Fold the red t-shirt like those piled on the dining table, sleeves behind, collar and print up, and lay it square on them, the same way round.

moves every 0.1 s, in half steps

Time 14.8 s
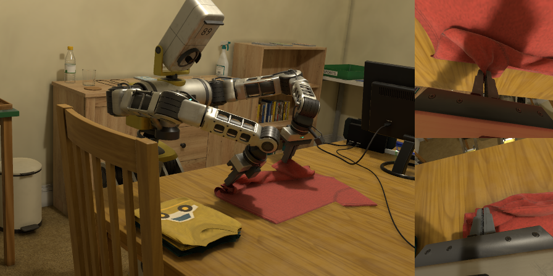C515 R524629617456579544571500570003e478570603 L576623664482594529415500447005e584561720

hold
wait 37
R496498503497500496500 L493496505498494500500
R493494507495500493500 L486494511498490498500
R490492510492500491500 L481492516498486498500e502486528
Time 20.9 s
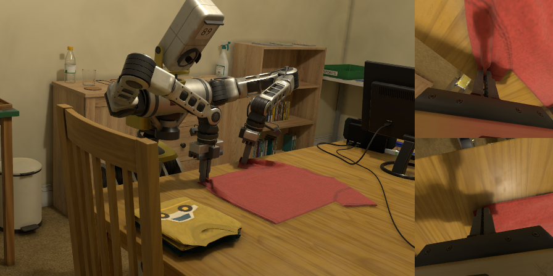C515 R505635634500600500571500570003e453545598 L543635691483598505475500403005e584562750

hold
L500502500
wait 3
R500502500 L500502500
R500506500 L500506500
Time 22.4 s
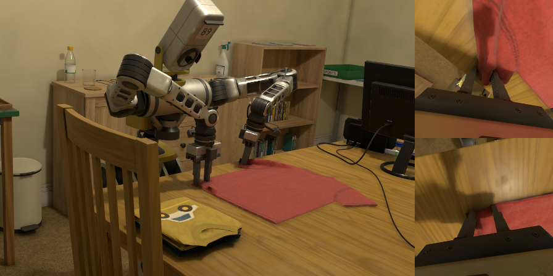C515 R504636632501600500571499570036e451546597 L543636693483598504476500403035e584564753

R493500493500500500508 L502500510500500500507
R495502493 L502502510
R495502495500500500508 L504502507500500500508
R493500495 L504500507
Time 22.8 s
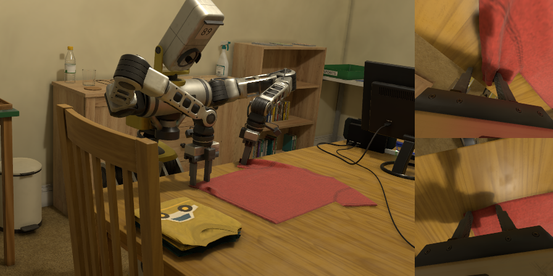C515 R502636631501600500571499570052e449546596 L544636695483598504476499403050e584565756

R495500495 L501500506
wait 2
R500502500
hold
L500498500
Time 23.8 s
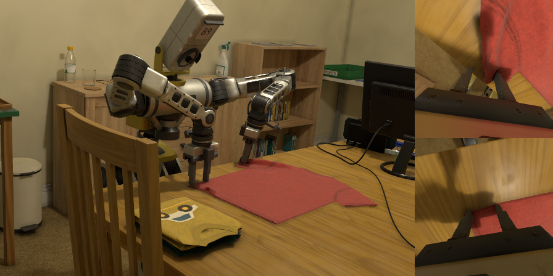C515 R502636630501600500571500570052e448546596 L544633696483598505475500403045e583565757

L501486494500500500500
L500488488500500500489
L498494480
L498500478500500500494
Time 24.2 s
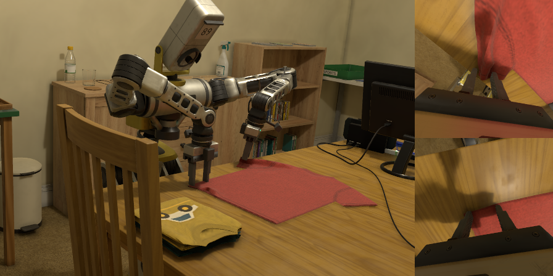C515 R502636630501600500571500570052e448546596 L544631693483598505475500403025e584563755

L498508482
L500512488
L501514494
L500514498
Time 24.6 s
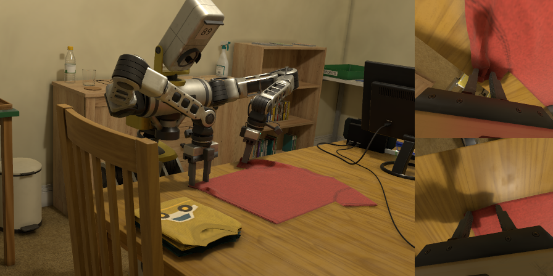C515 R502636630501600500571500570052e448546596 L543634691483598505475500403025e584563751

L500514500
L500510500
hold
L500502500500500500497
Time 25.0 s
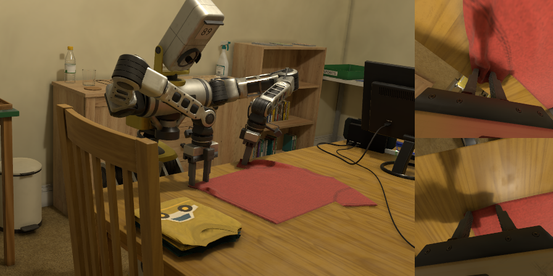C515 R502636630501600500571500570052e448546596 L543635691483598505475500403025e585564750

L500500500500500500509
hold
L500500500
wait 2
L500504500
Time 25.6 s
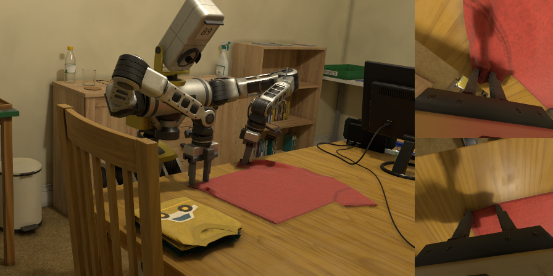C515 R502636630501600500571500570052e448546596 L543635691483598505475500403024e585564750

L500508500
hold
hold
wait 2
L500504502500500500506
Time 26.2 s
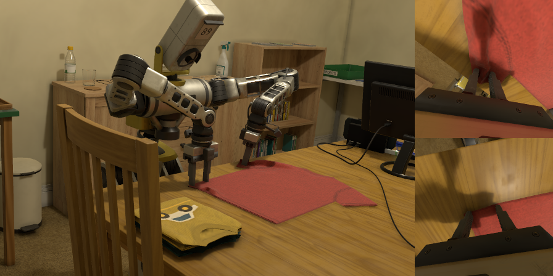C515 R501636630501600500571499570052e448546596 L543636691483598505475501403025e585564750

L501504506
L502504508500500500507
L502506508
L502506508500500500506
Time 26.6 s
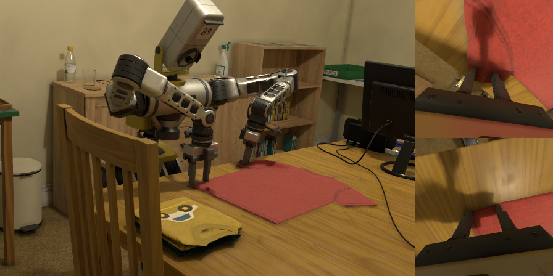C515 R501636630501600500571499570052e448546596 L544636692484599505475500403042e585564751

L502506510
L502506510500500500507
L502506510
L502504510500500502506
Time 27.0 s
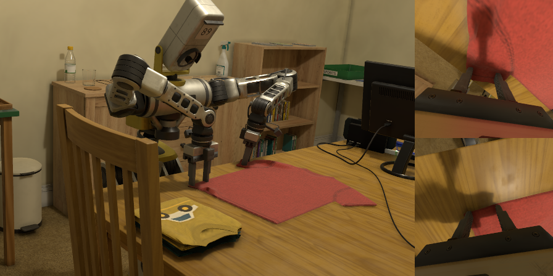C515 R501636630501600500571499570052e448546596 L544636693484599504475500403054e584565753

L502506512
L502506510502500500507
L502506510
L502506510500500500507
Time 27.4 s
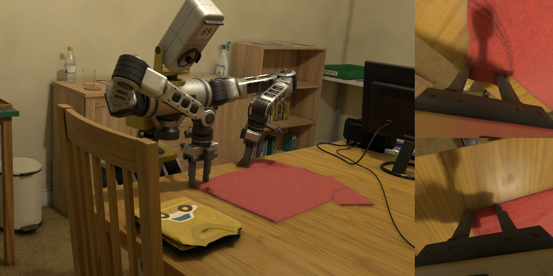C515 R501636630501600500571499570052e448546596 L544636694484599505475501403061e584565755

L502504510
L502504508
hold
hold
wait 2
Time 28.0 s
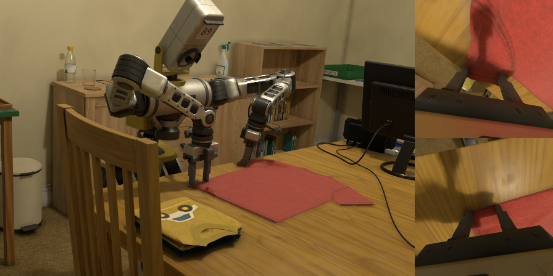C515 R501636630501600500571499570052e448546596 L545636696484599504475500403068e584566757

R500496500500504502500 L500498502500496500500
R500490500500508502497 L500492502500494500497
R500488500500510500500 L500486502500492500500
R500488500500510500500 L500484500500490498500
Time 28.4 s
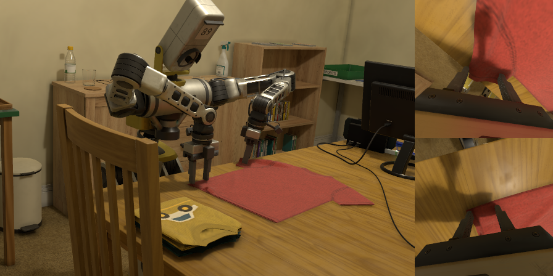C515 R501634630500600500574500567049e447546596 L545634696483599504479500402065e583566758

R500488500500512500500 L500488500500486498500
R500490500498514500500 L500490500500486498500
R500494498498518500500 L500492500502484500500
R500496498500520500497 L500494500504480499495
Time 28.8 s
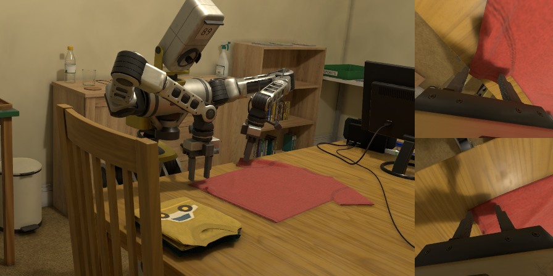C515 R501632630500600499582501557048e447544597 L545632696484599502491501400065e583566760

R499498496500522500500 L500498498505476497500
R499498496500526500500 L500498498505474495495
R499496496500530500500e499490504 L502498500505472495500
R499496494500532500497 L502496500507470495494
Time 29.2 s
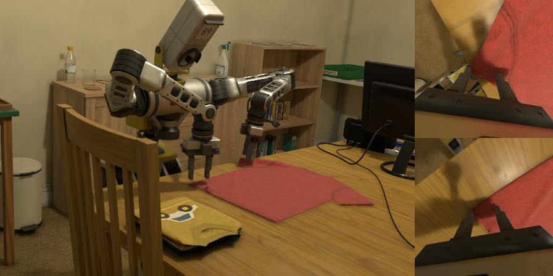C515 R501631629500600500592500539043e446543597 L545631696487599503512505401050e583564758

R498498492500532500500 L500498498509468494500
R498500492500534500500 L500498498509466494496e500482480
R498498492500536500500 L500498498509466494500
R498498492500536500496e495490505 L500498498509466494496
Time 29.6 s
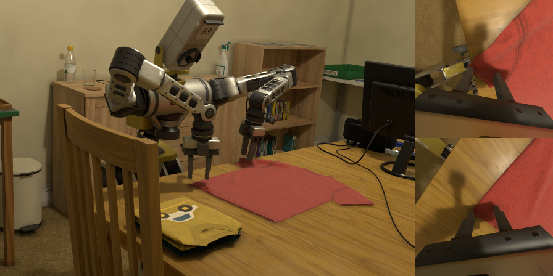C515 R501631628499600500599501514039e445542598 L545631695490599508536511407042e583561754

R498498492500534500500 L500500500507466495500
R499500494500532500500e496500499 L500500500507466493497
R499500494500534500500 L500500498506468491500
R498502492500534500496 L502500498504468489497
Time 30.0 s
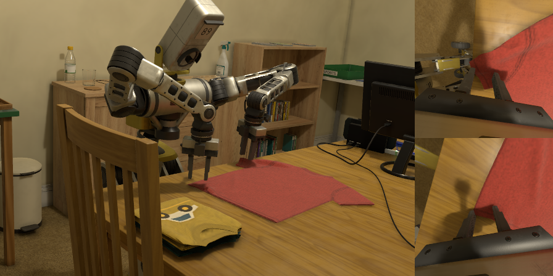C515 R500631626499600500599501489035e444541598 L545630695494599510559512420036e583559750

R498502492500534500500e493508493 L502502500504466487500
R499502494500536500500e491518487 L500502500503466485500
R498502492500534500500 L498502498503468485500
R498502492500532500496 L500502498503470485495
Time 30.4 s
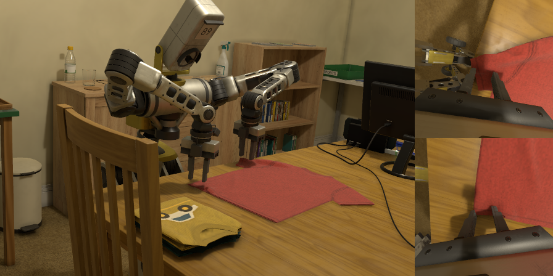C515 R500631624499600500593501464031e443543596 L545631695502599512577506437031e583556746

R499502494500530500500 L500502498504472487500
R499502496500528500500 L500502498502474489500e495482476
R500502498498524500500e497508495 L500502500502476491500
R500502498498520500500 L500502500503480493500
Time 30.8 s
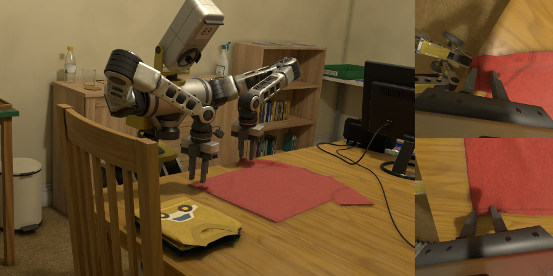C515 R500632624499600500584500446031e443543596 L545631695507599515588501453031e582552740

R500504498500518500500e496514493 L500504500504484497500
R500504500500514500497 L500506500504486497497
R500506500500512500500 L500508500504486497500
R500508500500512500500 L500510500504488499500
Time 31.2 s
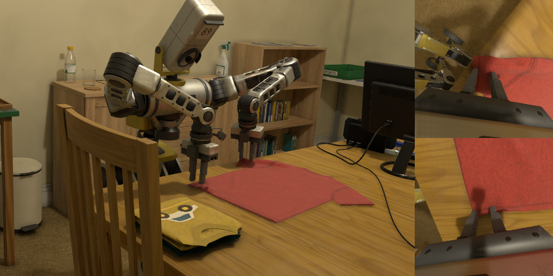C515 R500633623499600500578500437028e442545595 L545633695508598519593500463028e582552737

R500508500500510500500 L500510500502492500500
R500508500500506500500 L500510500502494500500
R500506500500504500500 L500506500502496500500
hold
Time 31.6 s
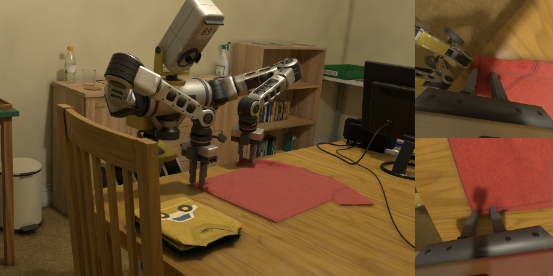C515 R500634623499600500575500433028e443546595 L545634695507598520594500467028e583553736

hold
hold
R500502502 L500504500
R501508504 L500510502
R501510504 L498514502
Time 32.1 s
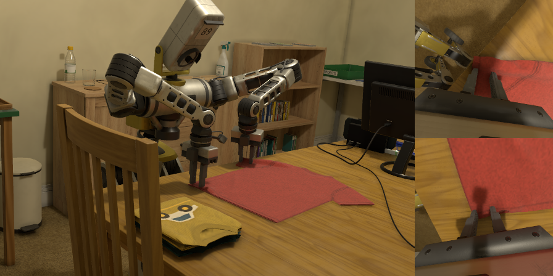C515 R500635624499600500575500433028e444546595 L545636695507598520594500466028e583553735

R501508504 L498514502
L498512502
L498510502
R500504500 L498508502
L498506502
hold
L500506500
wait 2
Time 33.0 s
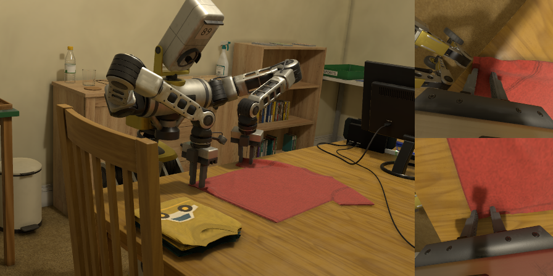C515 R500636624499600499575500433028e445546595 L545636695507598520594500466028e583553735

R502504500500500500493 L500506500500500500493
hold
R504504497502500500496 L502504500500500502494
R503504495 L506504499
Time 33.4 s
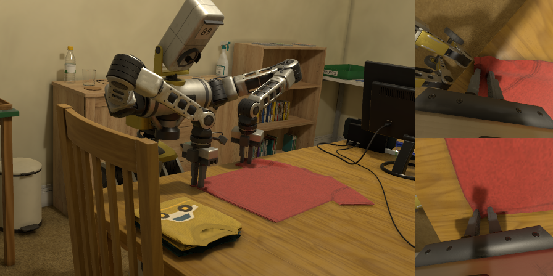C515 R501636624500600500575500433018e445546595 L545636695506598520594501466017e583554735

R503504495500500500495 L506504499500500500495
R505504495 L506504499
R505504495500500500496 L506506499500500500497
R505504495 L508506498
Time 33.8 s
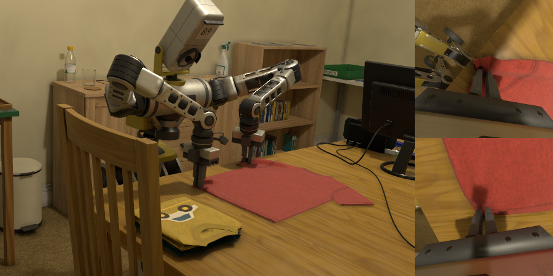C515 R501636623500600500575500434008e445547595 L546636694507598520594501466009e583554736

R503506495500500500497 L506506499500500500497
R505506495 L506506499
L506506499
R504506497 L506504499
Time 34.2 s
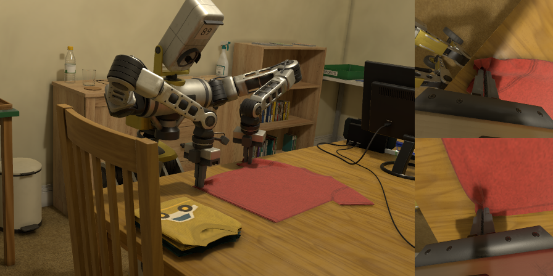C515 R502636623500600500575500434002e445547595 L547636694507598520594501466004e583554736

R504506497
L504506499
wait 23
R502508498
hold
R500506498
L502508502
L502506502
hold
hold
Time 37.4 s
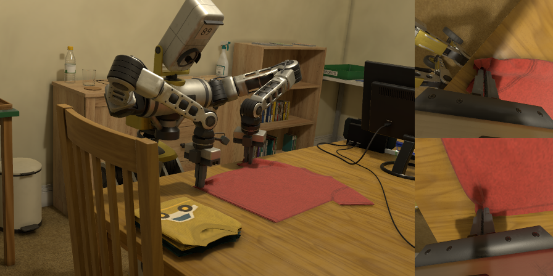C515 R502636623500600500575500434002e445547595 L547636694507598520594500466004e583554737

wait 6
L502508500
hold
hold
L502506502
hold
hold
L502506500
hold
hold
hold
hold
L502508502
hold
hold
R502504498502500502500 L502498500
R502500498503500504500 L504488499502502500500
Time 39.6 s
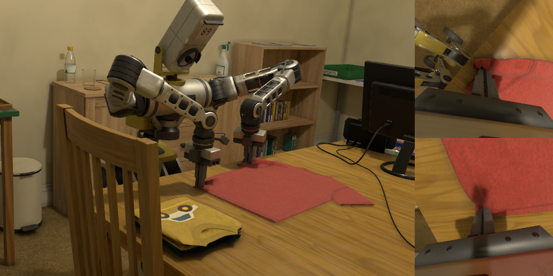C515 R502636623500600500575500434002e445547595 L547635694507598520594501466004e583554737

R502496498503500504500 L505478497500506502500
R502492498505500503500 L507472495501508504500
R503488495507500505500 L509468492501508506500
R505486493507502507500 L512466487501510506500
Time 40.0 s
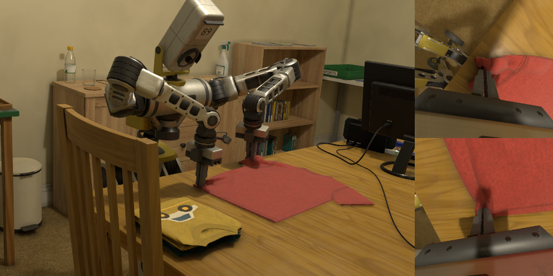C515 R503634622497600504575505434002e445548594 L549630693505598520592503461004e583553739

R507486493506502509500 L517466482501514506500
R509486492506502509500 L520466480502516508500
R510488490508502509500 L526466475502518510500
R512488487510502510500 L531466469502520510500
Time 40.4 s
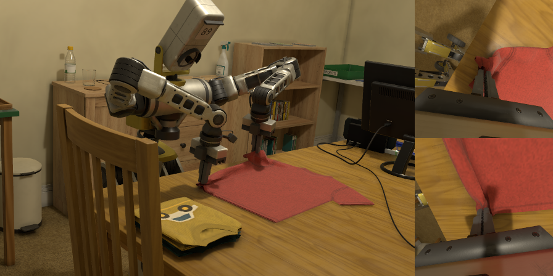C515 R505631620490599509573513433002e447549594 L553622689502598521587509451004e582552741

R513488485513502512500 L536470466502522512500e498494488
R515488485513502512500 L539474462503522514500e500498482
R517490484513502514500 L543478459501522516500e502502477
R517492482513502514500 L544484457501524516500
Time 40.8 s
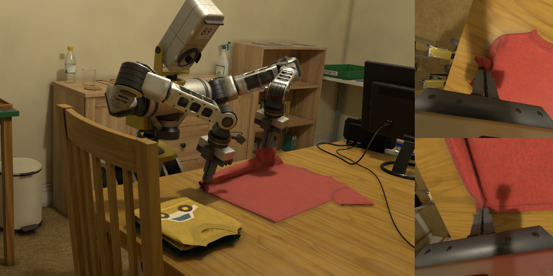C515 R507629617483597517571524434002e451551594 L560617682496597522578517440004e582552737

R517494482515500513500 L546490456501524516500
R517496482513502514500 L544498457502524518500
R517500482513502514500 L545506459500524518500
R515502483513502514500 L541510461500522518500
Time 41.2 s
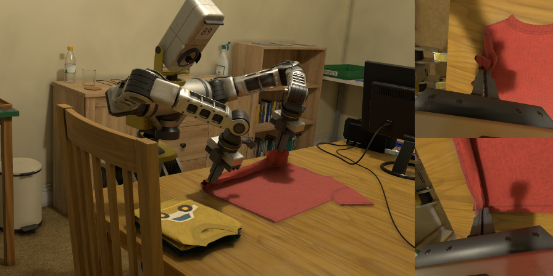C515 R511628613472592529566540436002e458556595 L571615671486596525561528426004e583555729

R513506485511502512500 L538516464499520516500
R514506487508502511500 L533520469499518516500
R510508490508500511500 L528524474501516514500
R508508490508500511500 L524526477500516512500
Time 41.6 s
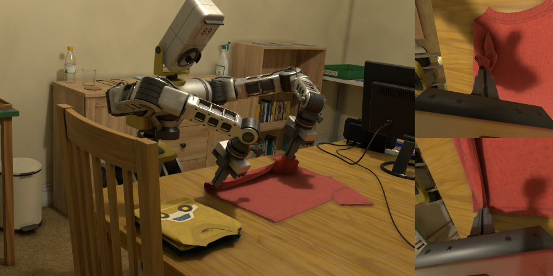C515 R514628610465587535562549439002e465561596 L578618665478594527548535420004e583560721

R507510493508502509500 L519528482500514510500
R505510495507502507500 L516530487498510511500
R504510497505500505500 L510528490500508508500
R504510497503500504500 L507528493499506506500
